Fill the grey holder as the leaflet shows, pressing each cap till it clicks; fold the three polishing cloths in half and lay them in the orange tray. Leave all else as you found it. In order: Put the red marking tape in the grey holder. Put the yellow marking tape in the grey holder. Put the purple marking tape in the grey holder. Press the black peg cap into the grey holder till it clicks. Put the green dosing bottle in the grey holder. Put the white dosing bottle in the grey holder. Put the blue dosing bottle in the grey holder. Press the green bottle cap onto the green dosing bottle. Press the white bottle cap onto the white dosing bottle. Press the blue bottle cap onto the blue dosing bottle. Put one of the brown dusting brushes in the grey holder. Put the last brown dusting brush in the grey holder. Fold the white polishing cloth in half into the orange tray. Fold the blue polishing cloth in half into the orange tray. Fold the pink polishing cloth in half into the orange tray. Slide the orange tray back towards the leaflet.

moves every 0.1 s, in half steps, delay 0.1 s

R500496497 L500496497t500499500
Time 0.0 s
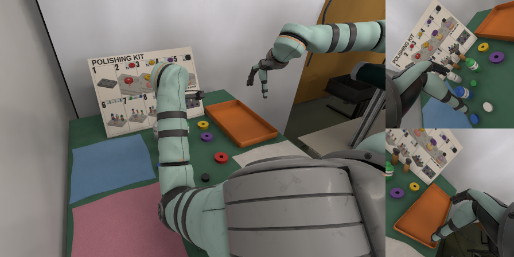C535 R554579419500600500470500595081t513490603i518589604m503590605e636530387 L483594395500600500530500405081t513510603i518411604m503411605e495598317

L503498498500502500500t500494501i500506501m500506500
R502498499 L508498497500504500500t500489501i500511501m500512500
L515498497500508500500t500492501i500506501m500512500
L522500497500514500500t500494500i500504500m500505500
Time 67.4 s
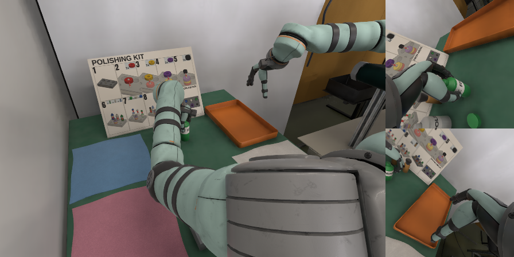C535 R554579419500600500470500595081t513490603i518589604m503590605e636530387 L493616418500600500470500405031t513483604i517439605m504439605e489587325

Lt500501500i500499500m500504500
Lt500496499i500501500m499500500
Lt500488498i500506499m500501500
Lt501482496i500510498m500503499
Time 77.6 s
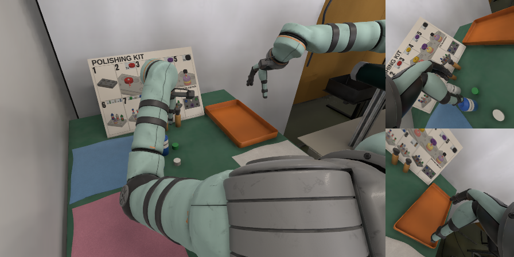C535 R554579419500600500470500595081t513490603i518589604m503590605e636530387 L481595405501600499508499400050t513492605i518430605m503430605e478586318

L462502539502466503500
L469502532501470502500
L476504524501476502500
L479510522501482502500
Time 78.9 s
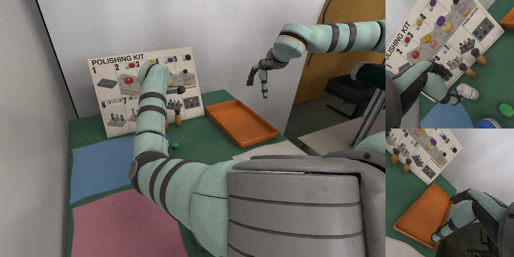C535 R554579419500600500470500595081t513490603i518589604m503590605e636530387 L468602418500600500538500407050t513492605i518430605m503430605e481581325

L502510499
L503520498500498500500
L503528498
L503530498
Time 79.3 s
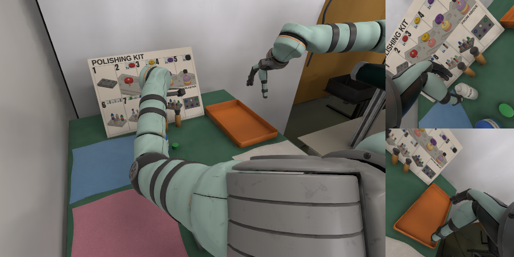C535 R554579419500600500470500595081t513490603i518589604m503590605e636530387 L468607418500600500539500408050t513492605i518430605m503430605e482582325

L503526498
L503522498
L500520497
L500516497
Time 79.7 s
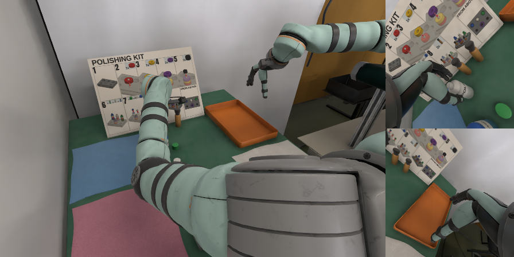C535 R554579419500600500470500595081t513490603i518589604m503590605e636530387 L468613418500600500539500408050t513492605i518430605m503430605e482584324

L503510498
L503504498
L502502499
hold
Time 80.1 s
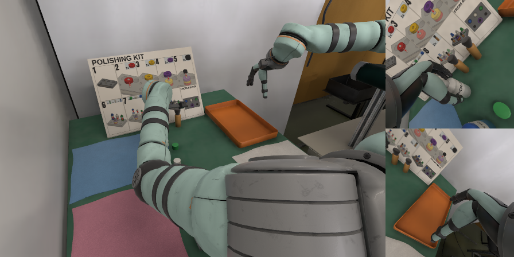C535 R554579419500600500470500595081t513490603i518589604m503590605e636530387 L468616418500600500539500408050t513492605i518430605m503430605e483585323

L500496497
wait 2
Lt500497500i500503500m500503500
Lt500495500i500505500m500505500
Li500505500m500505500
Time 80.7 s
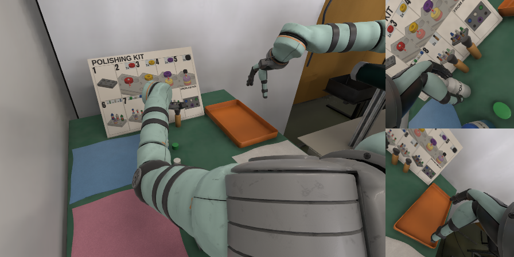C535 R554579419500600500470500595081t513490603i518589604m503590605e636530387 L468616418500600500539500408043t513489605i518433605m503433605e483585323

Lt500495500i500505500m500505500
Lt500496500i500505500m500505500
Lt500496500i500505500m500505500
Lt500496500i500505500m500505500
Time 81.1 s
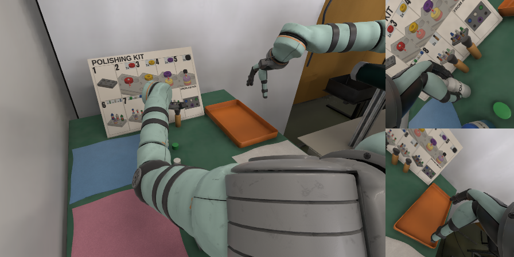C535 R554579419500600500470500595081t513490603i518589604m503590605e636530387 L468616418500600500539500408034t513485605i518438605m503438605e483585323

Lt500496500i500505500m500505500
Lt500495500i500505500m500505500
Lt500499500i500501500m500501500
Lt500491498i500505499m500502499
Lt501484496i500509497m500504498
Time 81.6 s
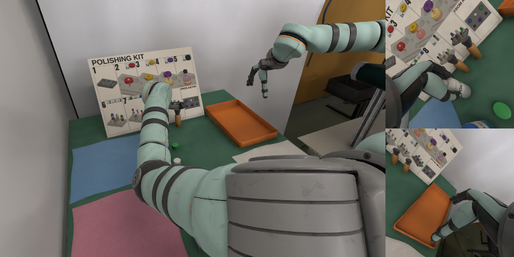C535 R554579419500600500470500595081t513490603i518589604m503590605e636530387 L468616418500600500539500408030t513484605i518441606m503441606e483585323

Lt501480494i499512496m500507497
Lt501482495
Lt501481495i499513497m501508498
hold
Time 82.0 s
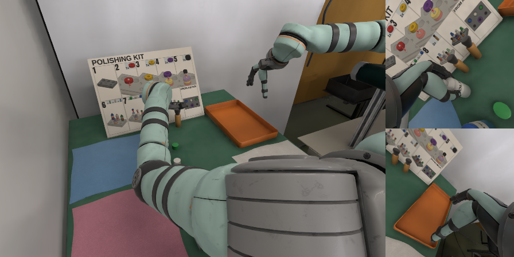C535 R554579419500600500470500595081t513490603i518589604m503590605e636530387 L468616418500600500539500408027t513481604i517443605m503441605e483585323

hold
hold
hold
L503488498
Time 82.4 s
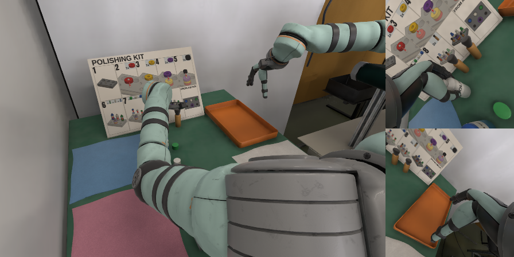C535 R554579419500600500470500595081t513490603i518589604m503590605e636530387 L468616418500600500539500408027t513482604i518443605m504442605e483585323

L503478498
L502462496
L502446496
L503428498
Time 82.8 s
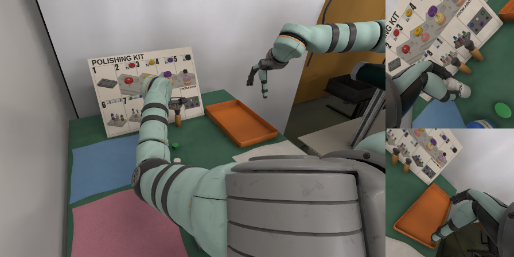C535 R554579419500600500470500595081t513490603i518589604m503590605e636530387 L468607418500600500539500408027t513482604i518443605m504442606e482583324

L505416494
L514412485500502500500
L522418475500506500500
L525444470500518500500
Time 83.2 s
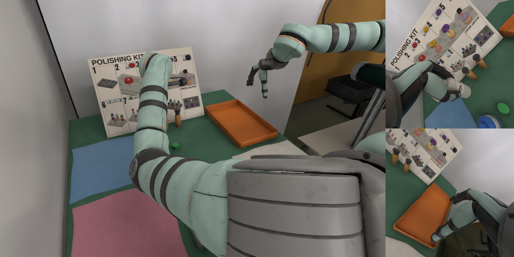C535 R554579419500600500470500595081t513490603i518589604m503590605e636530387 L471591415500600501537501407027t513482604i518443606m504442606e481579326

L527470469500530500500
L528486463500536500500
L532494458499536498500
L537498455499536498500
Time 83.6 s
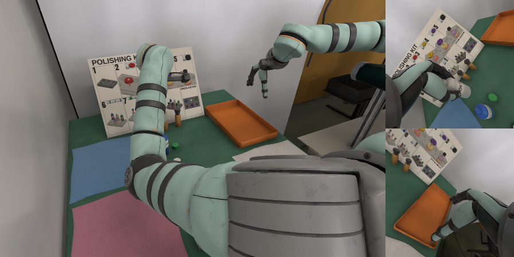C535 R554579419500600500470500595081t513490603i518589604m503590605e636530387 L478587406500600501510501400027t513482604i518443606m504442606e479583322

L538500454497538500500
L538500454497538500500
L538500454499536498500
L538500454499536498500
